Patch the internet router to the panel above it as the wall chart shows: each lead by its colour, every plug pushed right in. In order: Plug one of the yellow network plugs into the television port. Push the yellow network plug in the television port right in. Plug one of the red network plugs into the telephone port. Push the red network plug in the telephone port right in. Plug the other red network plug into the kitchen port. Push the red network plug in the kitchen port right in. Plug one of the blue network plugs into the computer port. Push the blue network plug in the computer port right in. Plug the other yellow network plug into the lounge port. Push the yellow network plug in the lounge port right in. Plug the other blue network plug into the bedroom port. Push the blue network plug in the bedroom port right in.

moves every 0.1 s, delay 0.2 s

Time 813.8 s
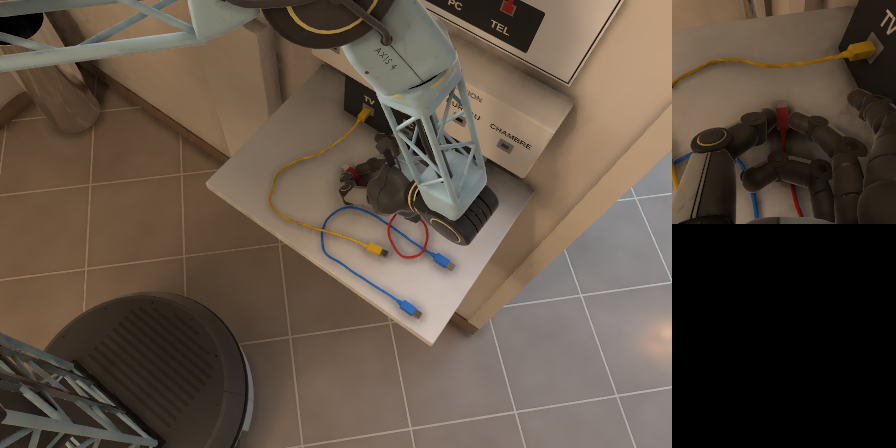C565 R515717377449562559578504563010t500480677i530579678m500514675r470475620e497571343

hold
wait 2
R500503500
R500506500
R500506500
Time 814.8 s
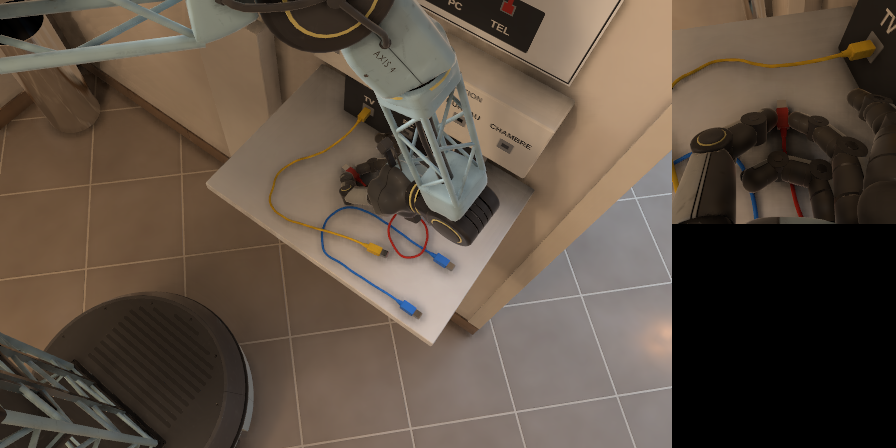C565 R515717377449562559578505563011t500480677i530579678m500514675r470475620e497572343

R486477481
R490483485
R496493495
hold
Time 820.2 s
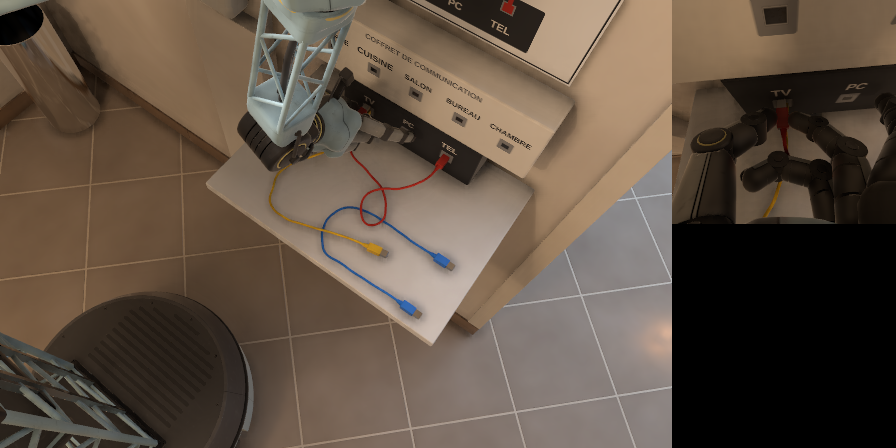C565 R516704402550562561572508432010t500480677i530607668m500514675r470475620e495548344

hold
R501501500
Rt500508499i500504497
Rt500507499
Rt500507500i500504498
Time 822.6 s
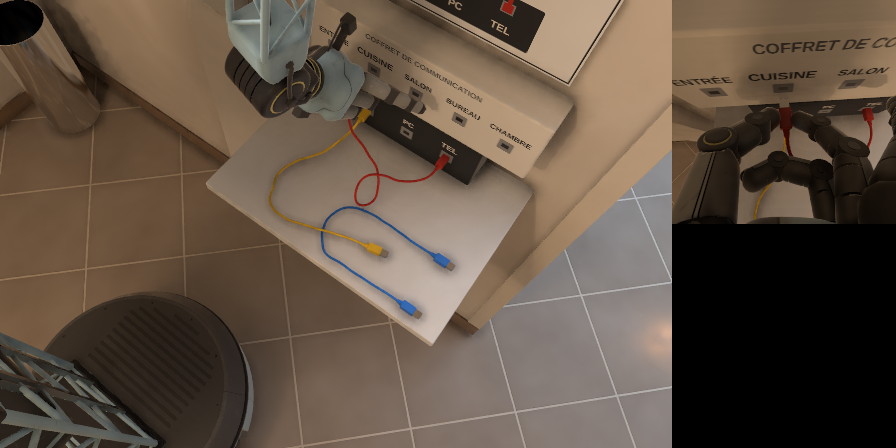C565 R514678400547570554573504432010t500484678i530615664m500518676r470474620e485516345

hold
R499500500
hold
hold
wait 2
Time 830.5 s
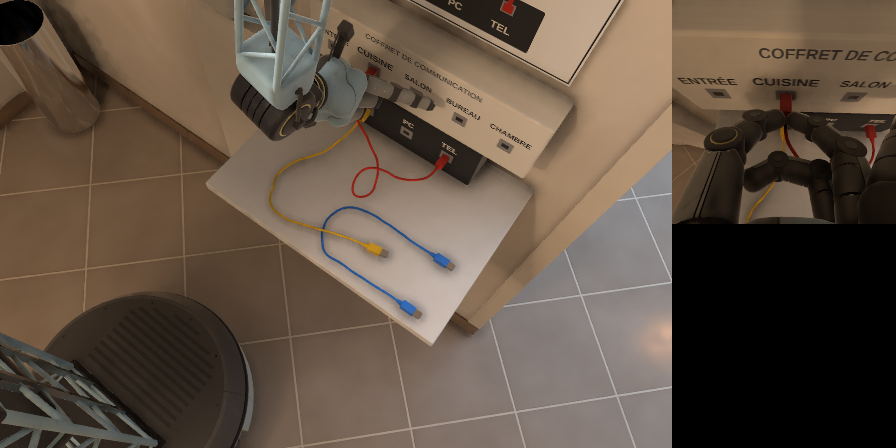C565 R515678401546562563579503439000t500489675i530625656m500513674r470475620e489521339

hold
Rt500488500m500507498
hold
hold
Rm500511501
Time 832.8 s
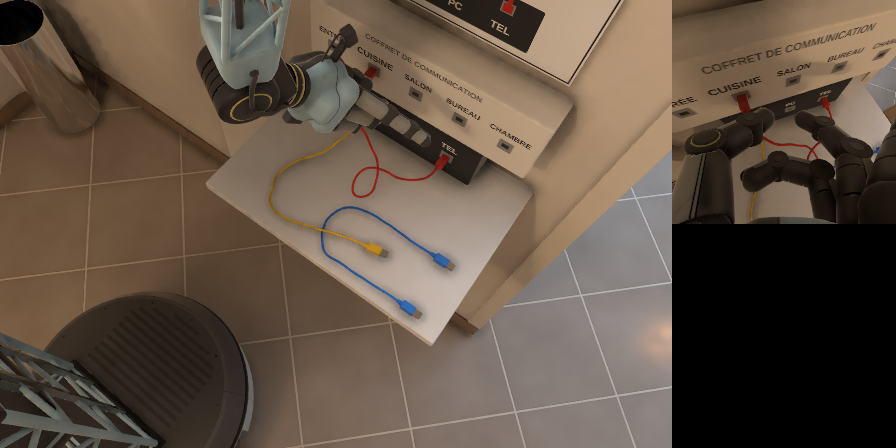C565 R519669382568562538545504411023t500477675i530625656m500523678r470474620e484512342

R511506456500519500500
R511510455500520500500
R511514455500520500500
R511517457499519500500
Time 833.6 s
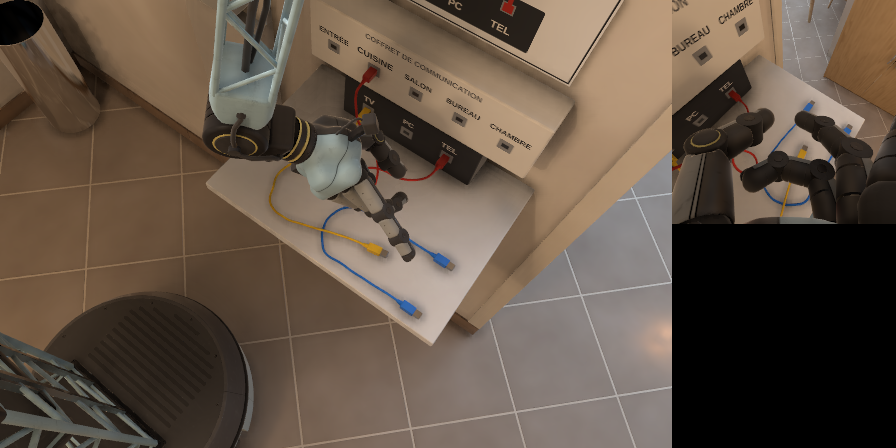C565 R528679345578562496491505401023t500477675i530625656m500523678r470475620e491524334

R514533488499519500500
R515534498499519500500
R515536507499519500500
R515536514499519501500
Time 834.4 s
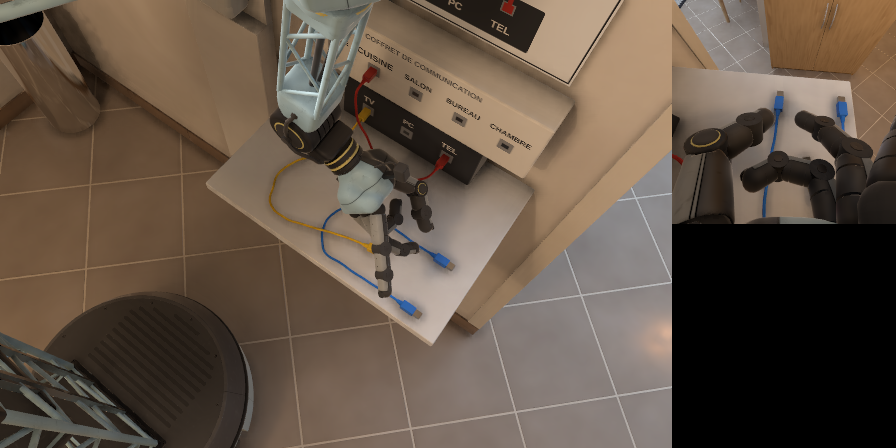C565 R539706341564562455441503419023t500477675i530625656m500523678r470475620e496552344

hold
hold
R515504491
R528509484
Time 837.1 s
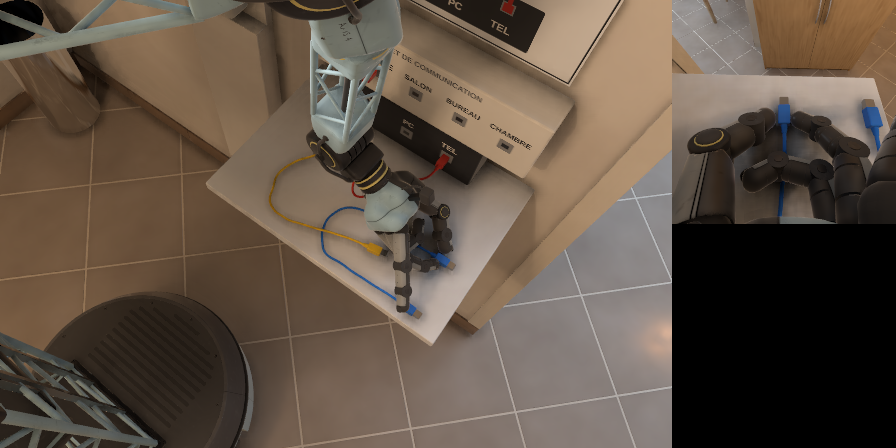C565 R549717336563562453438503421015t500479676i530625656m500517676r470474620e498562341

Rt500503500m500495498
Rm500495498
Rt500504500
hold
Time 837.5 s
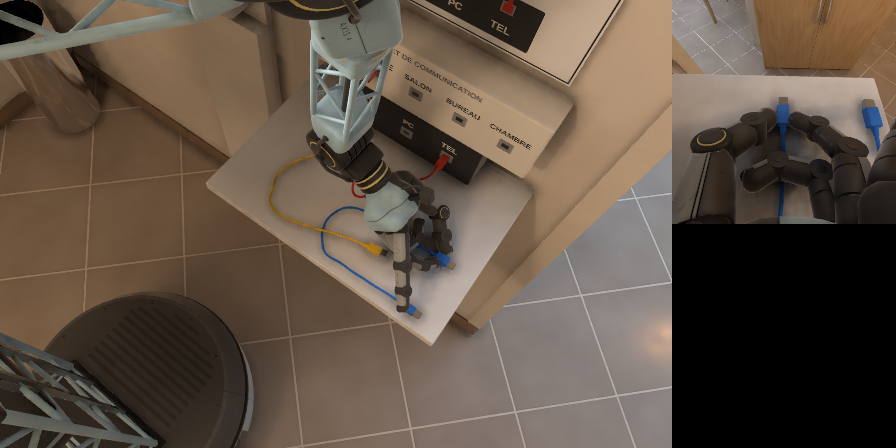C565 R549717336563562453438504421011t500480677i530625656m500515675r470474620e498562341

Rt500505499
Rt500506498
Rt500508497
Rt500506498
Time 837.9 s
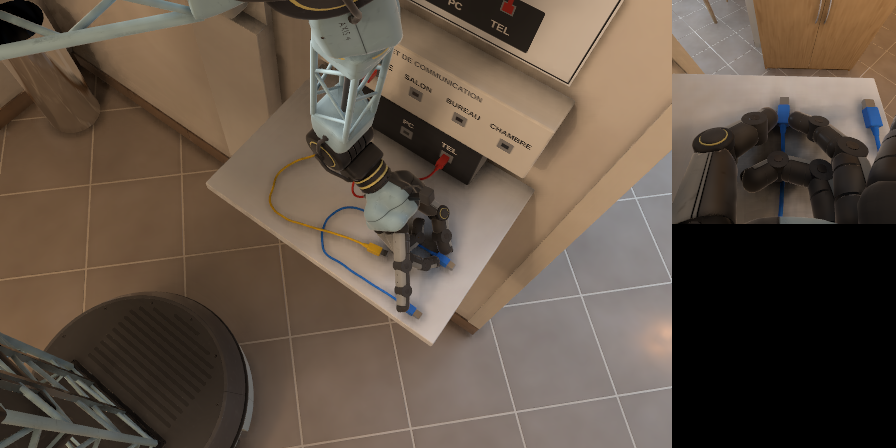C565 R549717336563562453438504421011t500481677i530625656m500515675r470474620e498562341

Rt500508497
Rt500508497
hold
Rt500508497
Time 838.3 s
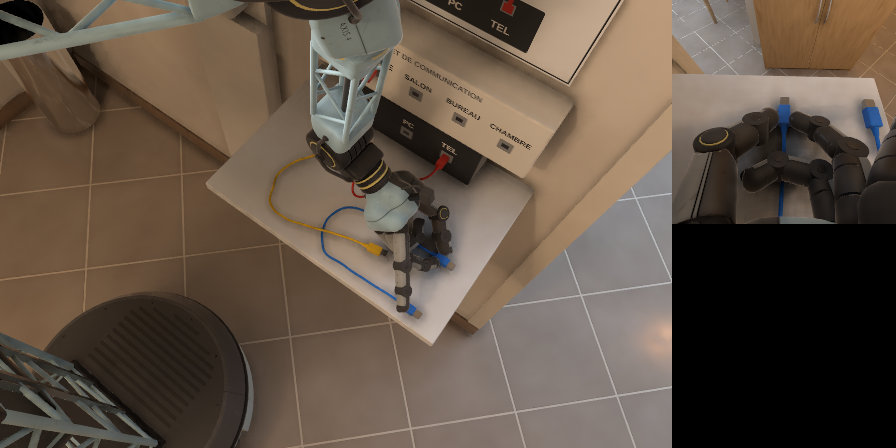C565 R549717336563562453438504421010t500483677i530625656m500516676r470474620e498562341

hold
hold
hold
hold
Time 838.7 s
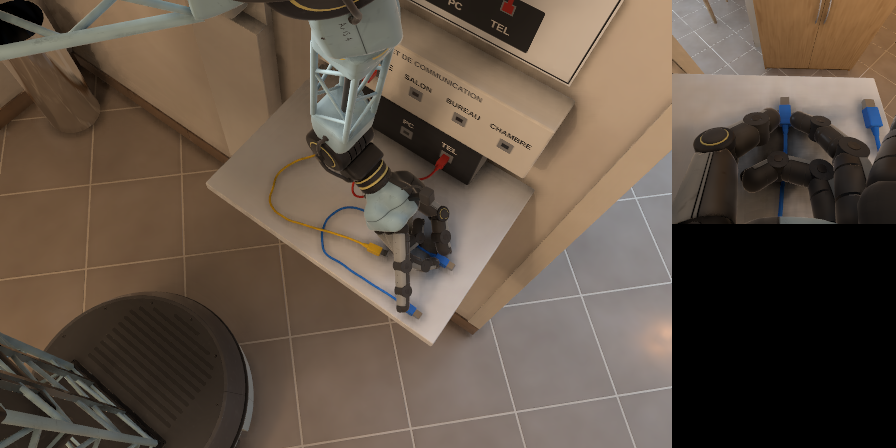C565 R549717336563562453438504421010t500484676i530625656m500517676r470474620e498562341

hold
R500503500
R500506500
Rt500504499
hold
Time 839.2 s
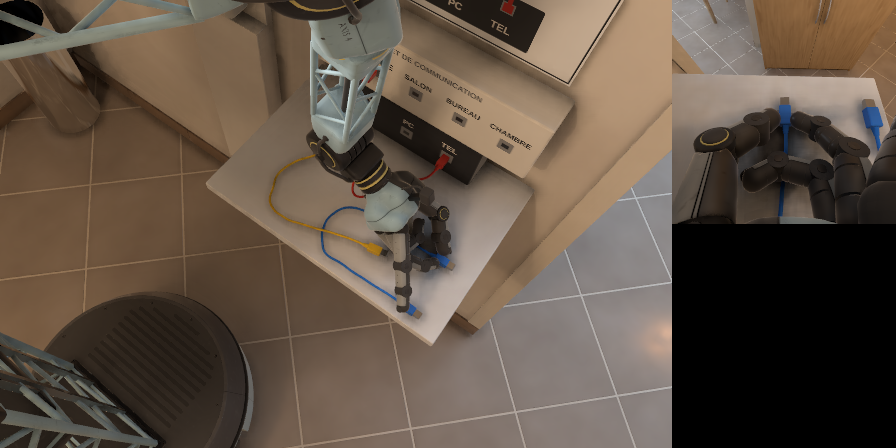C565 R549717336563562453438504421010t500484676i530625656m500518676r470474620e498563341

R499500500
R499494499
R499484498
R498477497
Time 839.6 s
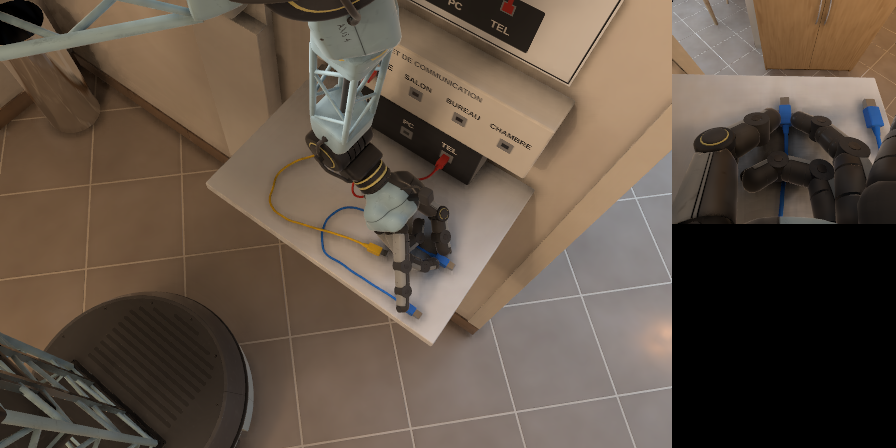C565 R549717336563562453438504421010t500484676i530625656m500518676r470474620e498561341

R498484498
R500494499
hold
hold
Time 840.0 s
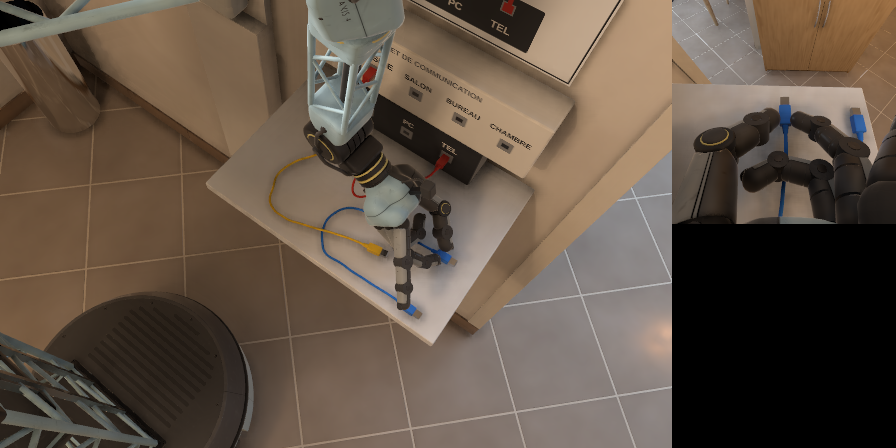C565 R548710335563562454438504421010t500483676i530625656m500518676r470474620e497555340

R498495502500495500500
R498490504500490500500
R498489506500486500500
R497491509500484500500
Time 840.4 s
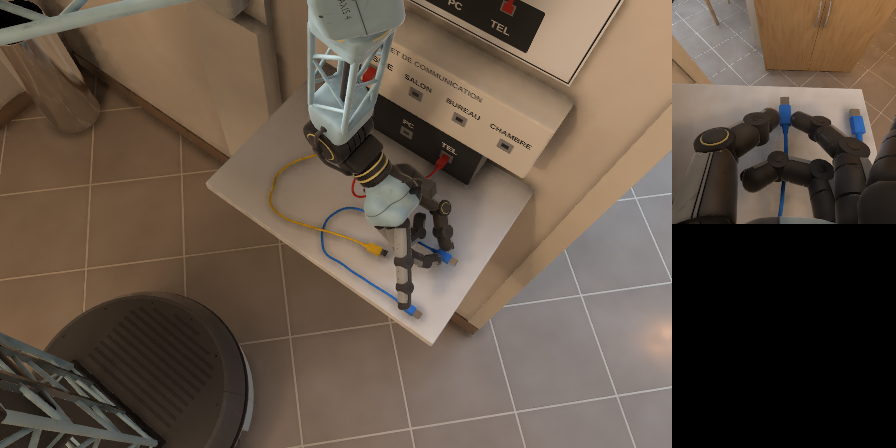C565 R548708336565562457442503418010t500483676i530625656m500517676r470474620e497552340

R497493512500482500500
R498494513500482500500
R498496512500482500500
R498496513501482499500
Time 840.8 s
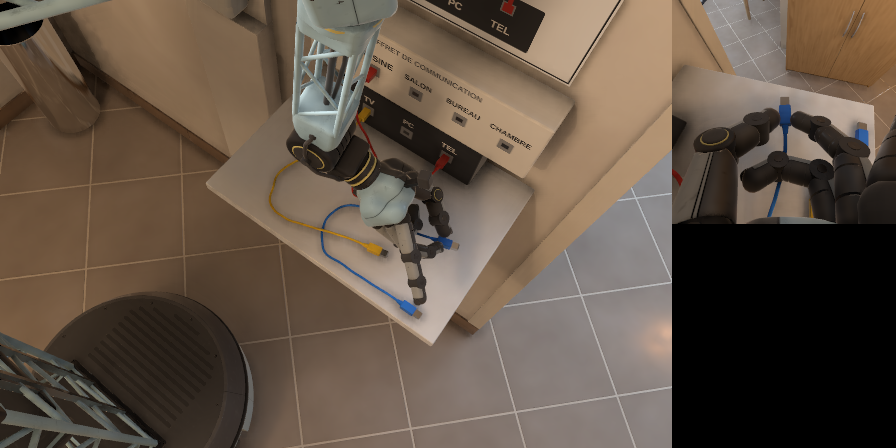C565 R548705341574562473464503407010t500483676i530625656m500517676r470474620e496547340

R498496513501482499500
R499496513501482500500
R499497514500482500500
R499497514500482500500
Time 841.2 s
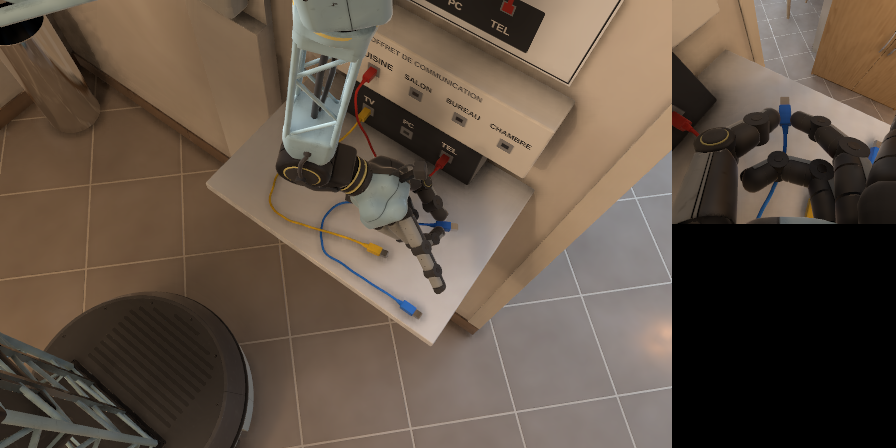C565 R548703347579562494490503401010t500483676i530625656m500517676r470474620e497545337

R499497513501481500500
R499497513501481500500
R499497513501482500500
R499497514501482500500
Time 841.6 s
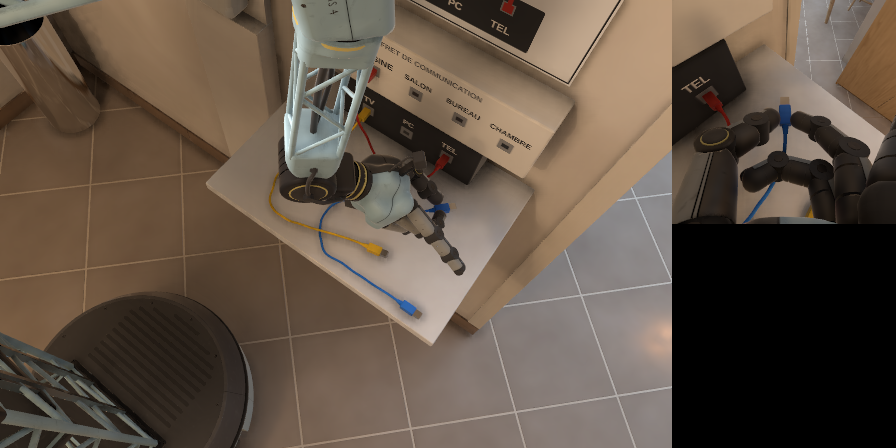C565 R547701353577562515517503401010t500483676i530625656m500517676r470474620e497544332

R500496514501481500500
R500496513501481500500
R500497513501482500500
R501497514501482500500e502500487
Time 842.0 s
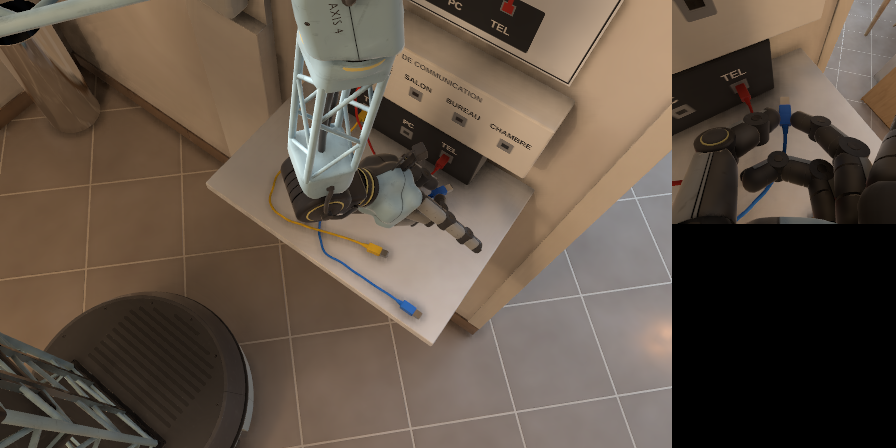C565 R547700360571561535543503410010t500483676i530625656m500517676r470474620e498542327

R502498516501481500500e502500488
R502499515501482500500e502501488
R504500513500484500500
R505501512500487500500
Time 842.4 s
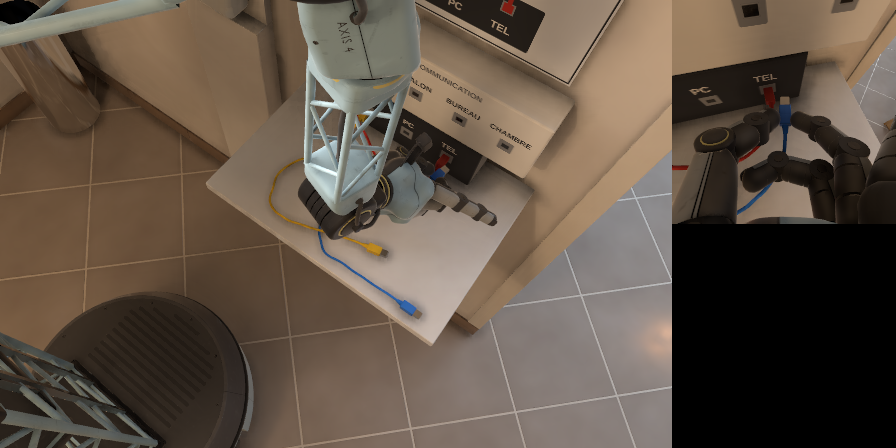C565 R547699367559561553565504424010t500483676i530625656m500517676r470474620e499542322

R506504510501492500500
R506505507
R504503504
hold
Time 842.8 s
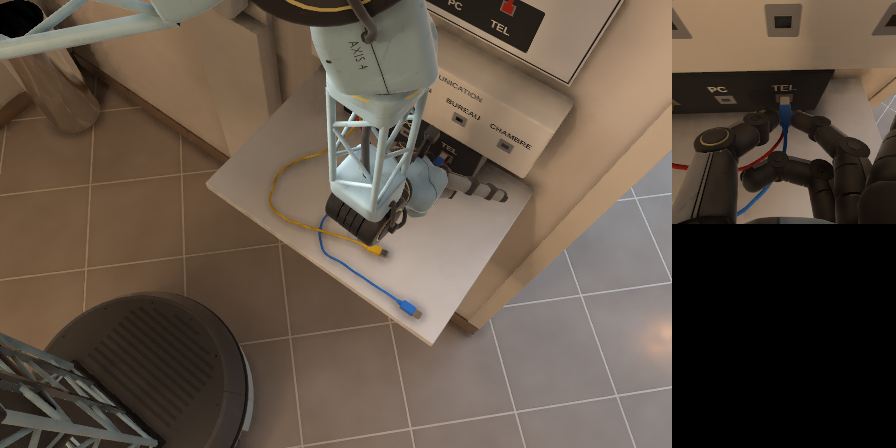C565 R549701372550561562576504435010t500483676i530625656m500517676r470474620e499545321

hold
hold
R501503502500499502500i500503498
R502505505500498503500
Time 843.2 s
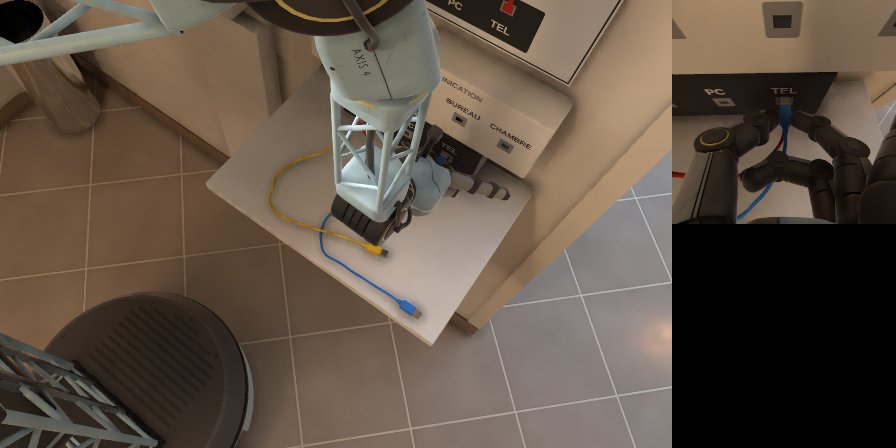C565 R550701373550560562576504435010t500483676i530625656m500517676r470474620e499545321

R503506505
R503505504i500500501
R502505504501500500500
R503506505t500504499
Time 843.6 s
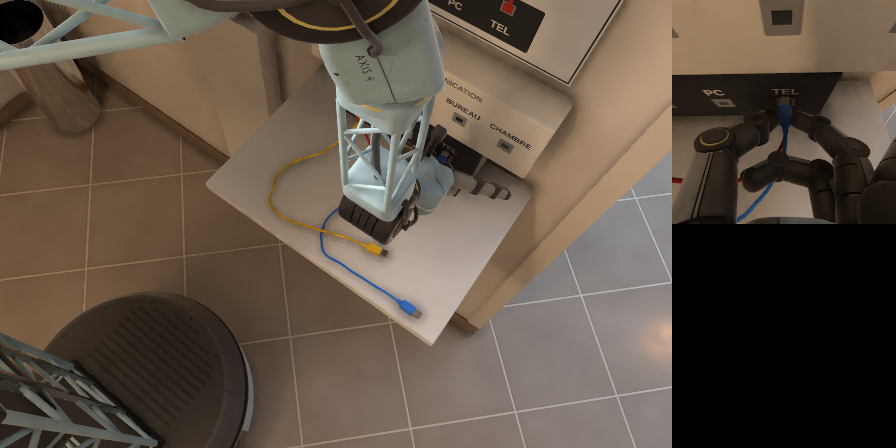C565 R550703374547562563577506436010t500484676i530627654m500517676r470474620e500547320

hold
hold
hold
Rt500507499i500503498
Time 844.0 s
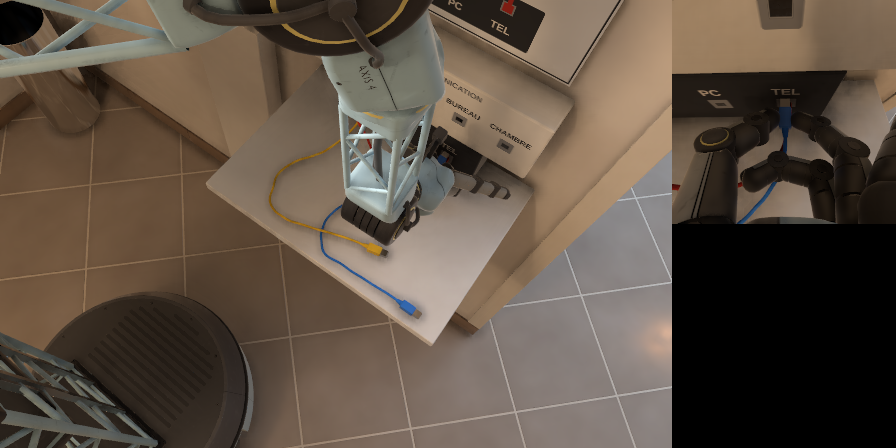C565 R551704375547561564577507437010t500483676i530625657m500517676r470474620e500549320

Rt500508499
hold
Rt500510498i500500499
Rt500512496
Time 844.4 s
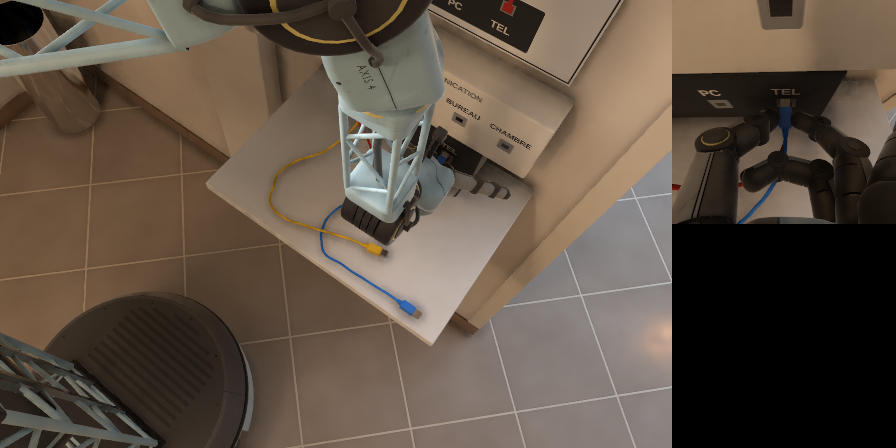C565 R551704375547561564577507437010t500484677i530626655m500518676r470474620e500549320

Rt500513494
hold
hold
hold
hold
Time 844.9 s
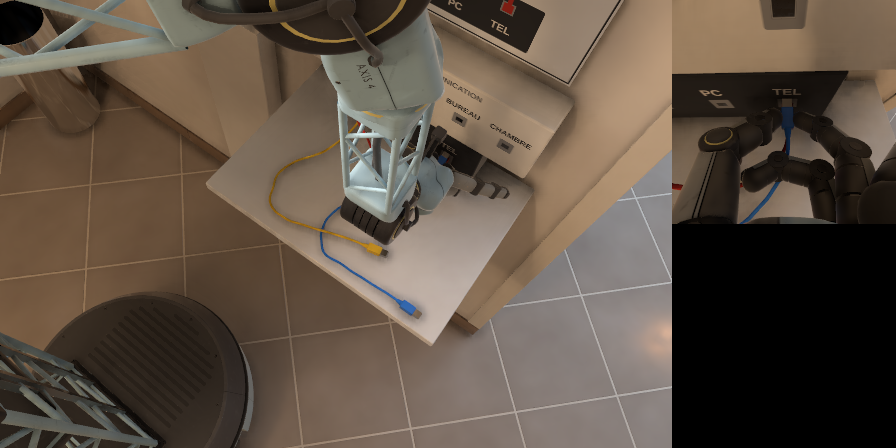C565 R551704375547561564577507437009t500487676i530625656m500520676r470474620e500549320

R496493499500501499500
R488486498499501498500
R476486503497501498500
R466491511496502498500
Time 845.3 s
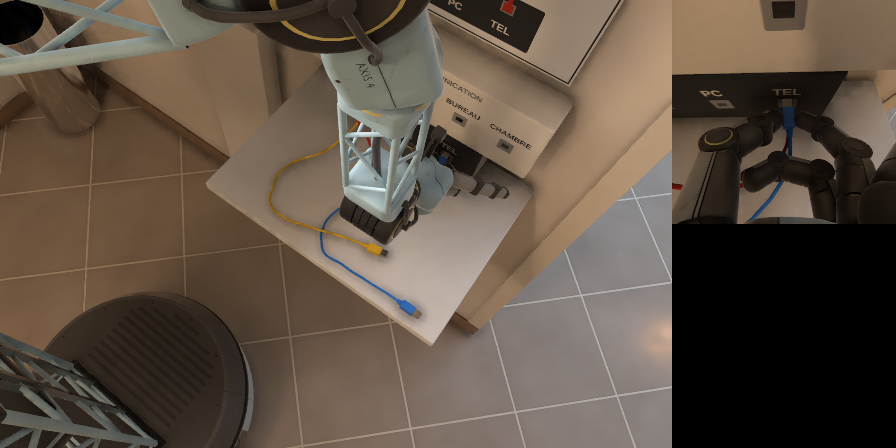C565 R550703375548561563577506436010t500488676i530625656m500522677r470474620e499545321

R463502519496503498500e493496534
R467511521497502498500e494506536
R476515520498501499500
R486515516499501499500
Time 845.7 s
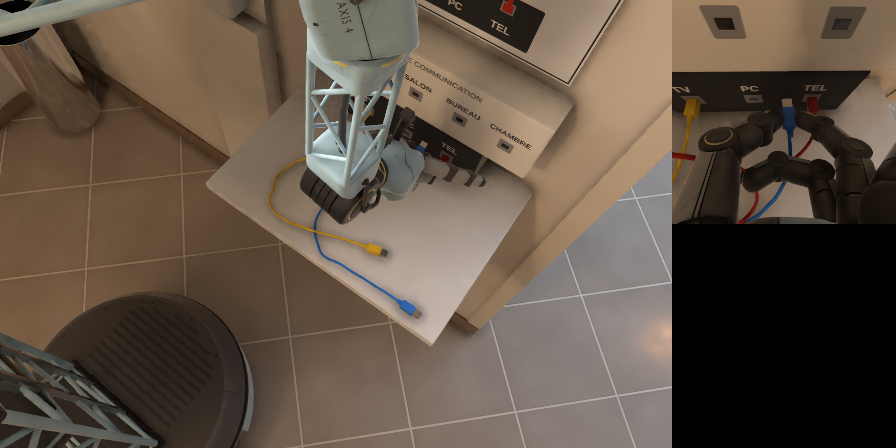C565 R536701381552563558575500434010t500488675i530625656m500522677r470474620e497543334

R494512511
R498508507
R500503503
hold
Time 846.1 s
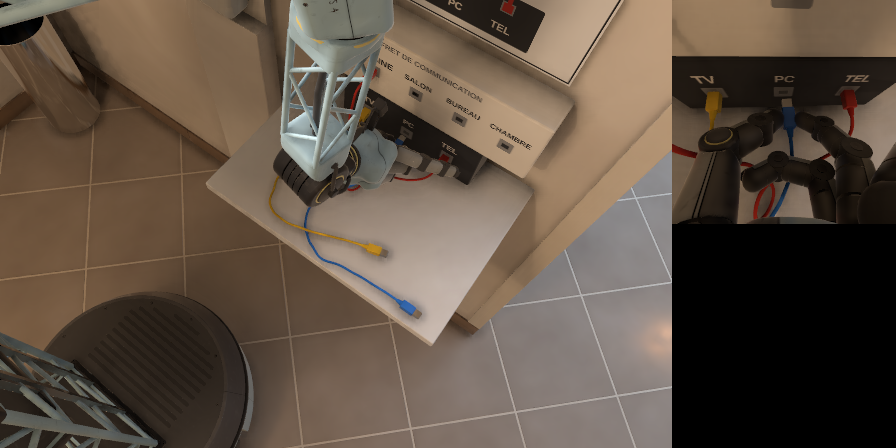C565 R531706387553563557574498433010t500488675i530625656m500522677r470474620e497548339

R500500500
hold
R500500501499500500500
R500501502496503499500
R500501504493506497500
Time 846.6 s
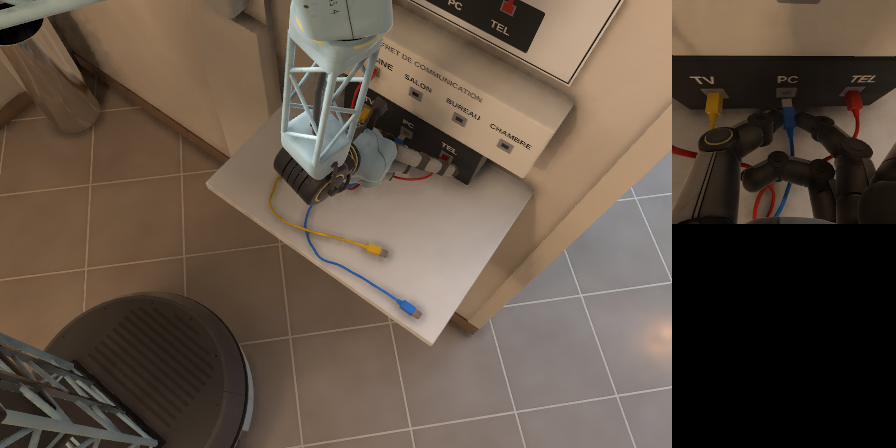C565 R531707387553563557574498433010t500488675i530625656m500522677r470474620e496548340

R500500505
R501499504498502499500
R502500500499501500500
hold
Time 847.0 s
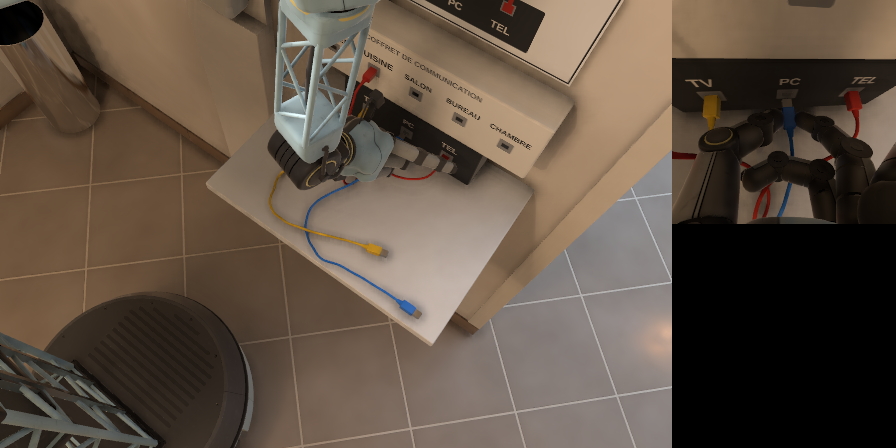C565 R532707389557565550570492429010t500488675i530625656m500522677r470474620e494547347

hold
hold
hold
R500499500501500500500
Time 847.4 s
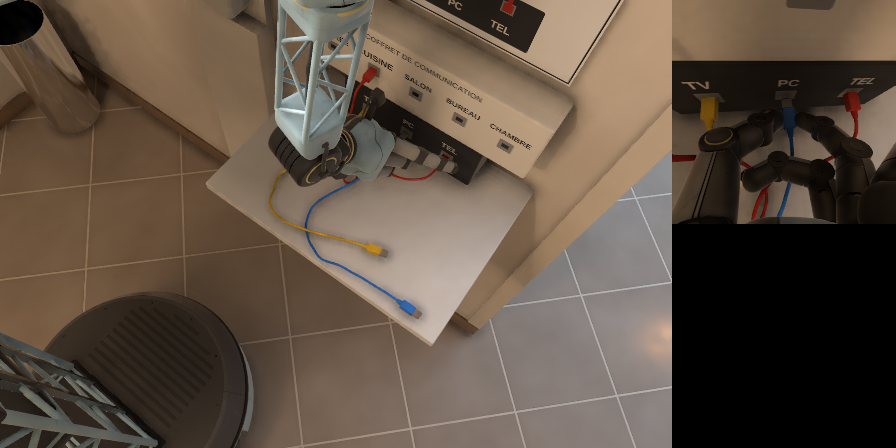C565 R532707389557566549570492429010t500488675i530625656m500522677r470474620e494547348

R500498501
R501498501501500500500
R502499502
R502501502
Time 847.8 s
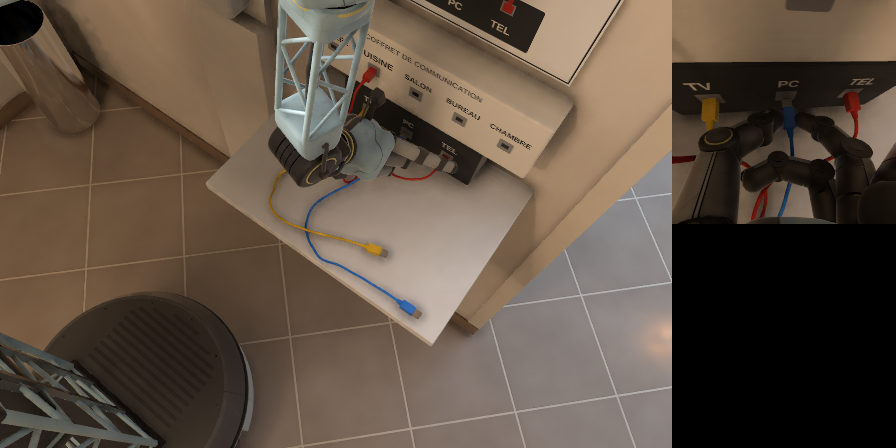C565 R532707389557565550570493429010t500488675i530625656m500522677r470474620e494546347

R501502503
R502501503
R502500503
R503499504
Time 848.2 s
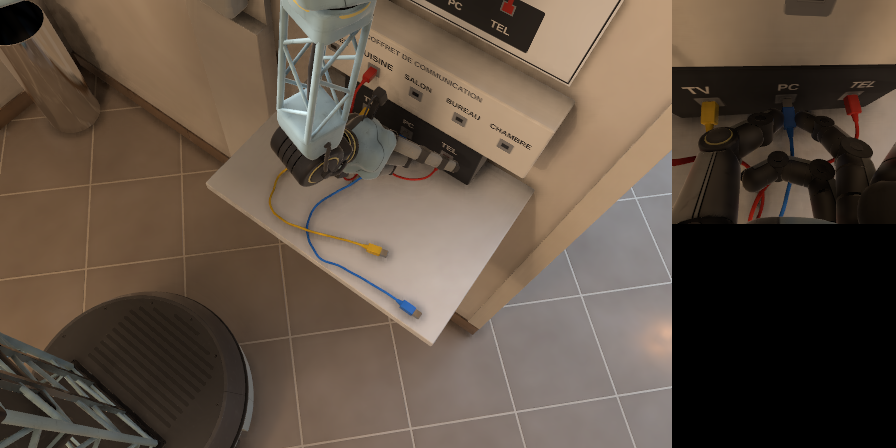C565 R533707390557565550570493429010t500488675i530625656m500522677r470474620e494547347

R504499505
hold
hold
hold
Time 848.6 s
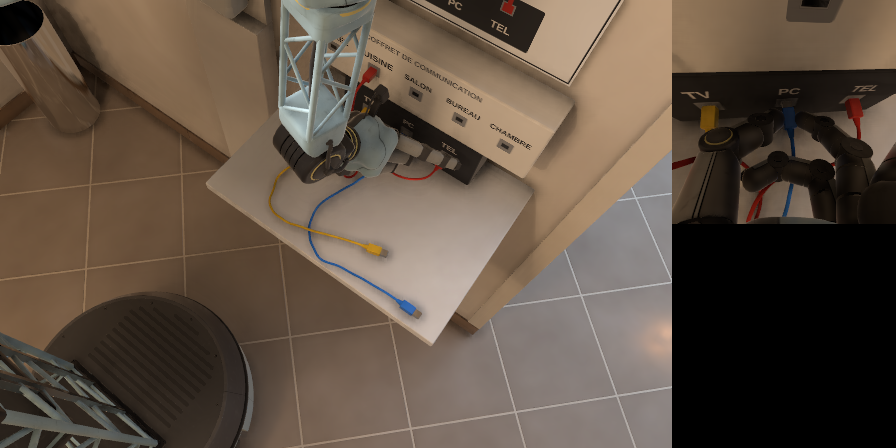C565 R534707391557565550570493429010t500489675i530625656m500522677r470474620e494547348

Rt500494500i500498503m500504500
Rt500495499m500503499
Ri500499502m500503499
Rt500494500i500501499m500504500
Rt500495501i500503497m500504501
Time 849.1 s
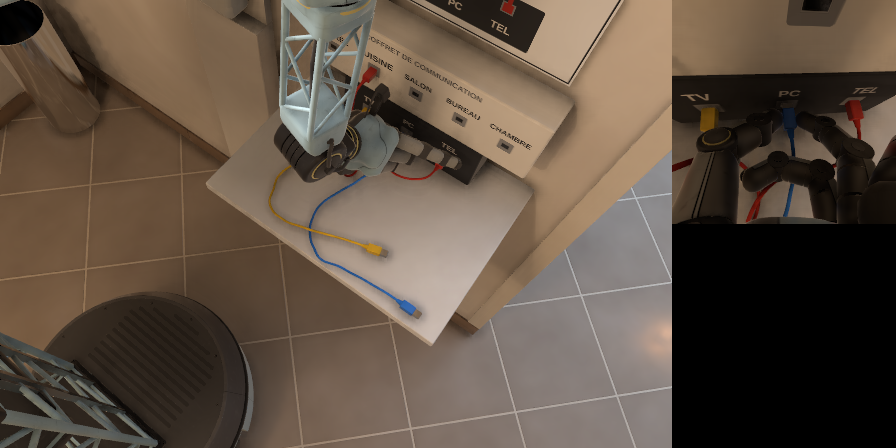C565 R534707391557565550570493429015t500485675i530625657m500524677r470474620e494547348

Rt500497501i500503497
Rt500499501
Rm500501501
hold
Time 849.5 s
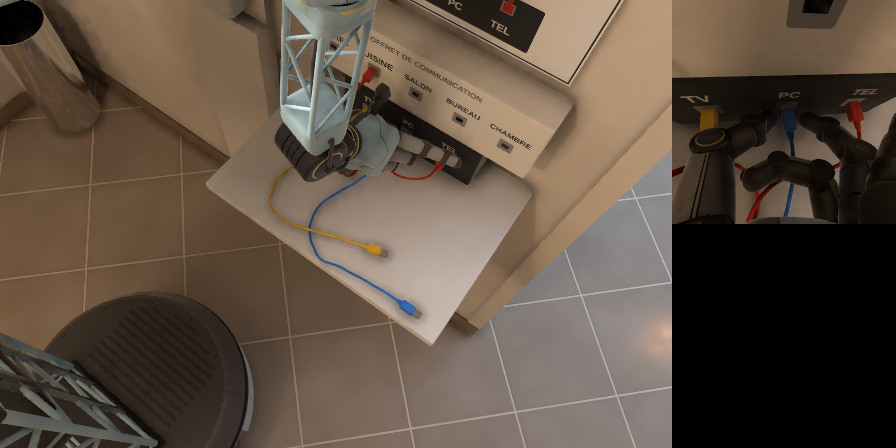C565 R534707391557565550570493429024t500481676i530625657m500529678r470474620e494547348

hold
Ri500503497
R499500499
R498499493503496502500
R496498487505493503500
R497498486505493503500
R498500491504494502500
R498502495504495502500
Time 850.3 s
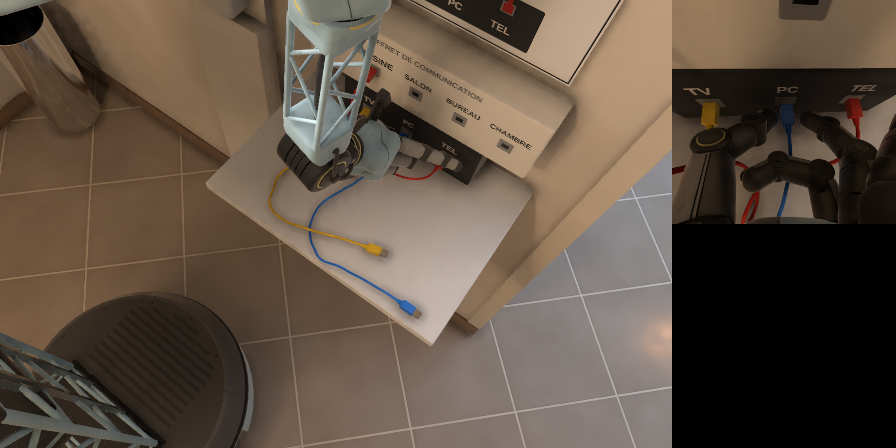C565 R533707388552564556574498433024t500481676i530625657m500529678r470474620e497547338

R498503496503496502500
R499502496
R499500499501499501500
R499500500
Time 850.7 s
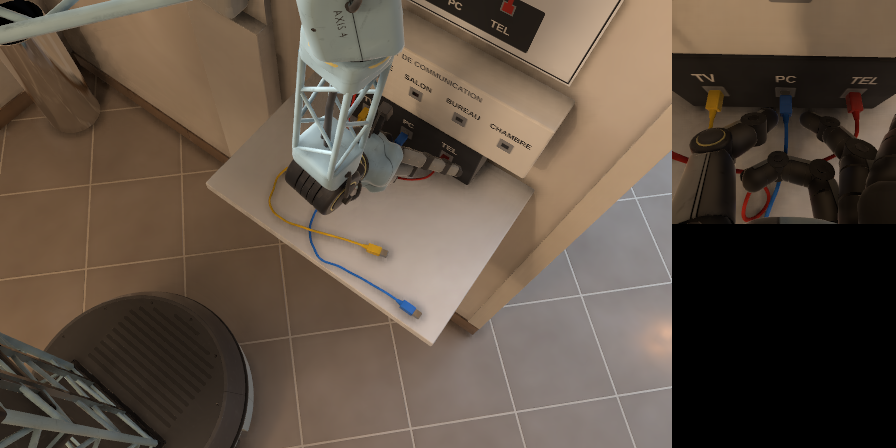C565 R532707386547563562578503438024t500481676i530625657m500529678r470474620e498549332

hold
hold
hold
hold
